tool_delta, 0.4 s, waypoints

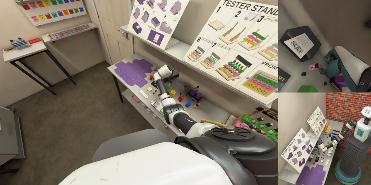R 296 622 575, 31 95 -4, 62 -17 77, 17, tips 15 25 125, 15 70 126, 7 43 74, -10 40 66, -22 39 60. Base. Head -14 55. Camera 711, 0 82 57, 100 0 0

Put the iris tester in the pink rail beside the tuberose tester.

R507497528501501499499t500500500i500500500m500500500r500501499l500500499 B500500500
